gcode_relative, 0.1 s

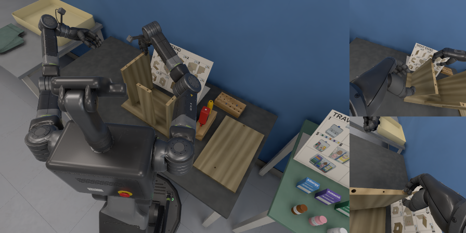R 658 26 343, 6 4 -100, 86 51 7, 16, tips 15 32 124, 24 63 124, 7 63 126, -10 40 66, -22 39 60. L 616 269 397, -29 -76 -58, -95 17 25, 44, tips 15 -17 124, 21 -77 126, 4 -76 125, -13 -77 122, -28 -79 109. Base. Camera -238 -235 1050, 56 6 -83, 11 -99 0

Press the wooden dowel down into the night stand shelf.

T1 G91 G1 X0.3 Y0.1 Z4.8 A0.0 B0.0 C0.0 S16.9
T1 M100 (thumb) 0.0 0.0 -1.0
